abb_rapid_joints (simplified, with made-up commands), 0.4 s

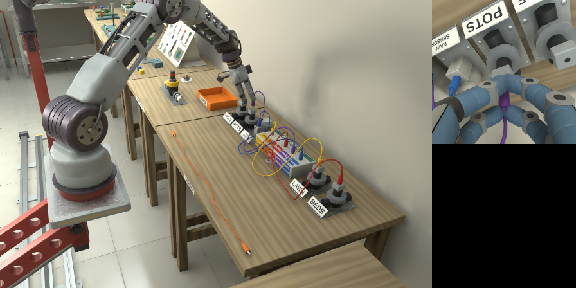R joints -29 47 77 -28 44 -18, 937 286 980, 36 -16 -92, 42 91 0, 0, tips 18 -2 146, 18 7 147, -18 8 146, -18 -9 146. Torso joints 455. Base. Camera 240 -952 1602, 35 78 -51, 92 -40 2
MoveAbsJ [-29.2,47.4,77.4,-27.5,44.1,-17.9], v10, fine, tool0;
g_MoveTo 0.0;
Set_thumb [18.2,-1.8,146.4];
Set_index [18.4,6.8,147.3];
Set_middle [-18.4,8.4,145.9];
Set_ring [-18.4,-8.7,146.1];
Set_torso [455.4];
Set_base [0.0,0.0,0.0];

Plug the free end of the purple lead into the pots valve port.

MoveAbsJ [-29.2,48.4,77.7,-28.1,43.0,-17.0], v30, fine, tool0;
g_MoveTo 0.4;
Set_thumb [18.3,33.8,118.1];
Set_index [18.4,-43.3,102.4];
Set_middle [-18.4,-37.5,106.9];
Set_ring [-18.4,37.3,106.1];
Set_base [0.0,0.2,0.0];
